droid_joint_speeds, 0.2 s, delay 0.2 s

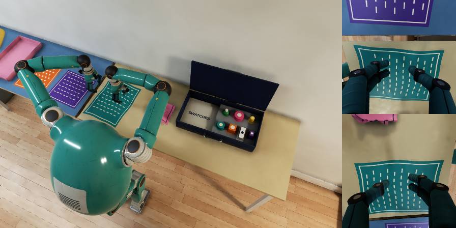R joints 123 30 -75 96 -81 90 97, 417 78 103, -1 0 -100, -100 6 1, 40, tips 0 -29 145, 12 28 147, -12 28 147. L joints 124 89 -93 122 -76 80 52, 432 266 102, -1 0 -100, 100 -8 -1, 40, tips 0 29 145, 12 -28 146, -12 -28 146. Torso joints 384. Base. Camera -221 -570 1329, 45 22 -87, 38 -93 -4

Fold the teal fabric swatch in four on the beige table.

[-0.09, -0.02, -0.07, 0.02, -0.10, -0.08, 0.05, 0.68, 0.000, 0.000, 0.000, 0.000, 0.000, 0.000, 0.000, 0.000, 0.000, -0.13, -0.04, -0.04, 0.02, -0.12, -0.13, 0.03, 0.68, 0.000, 0.000, 0.000, 0.000, 0.000, 0.000, 0.000, 0.000, 0.000, 0.000, 0.000, 0.000, 0.00]
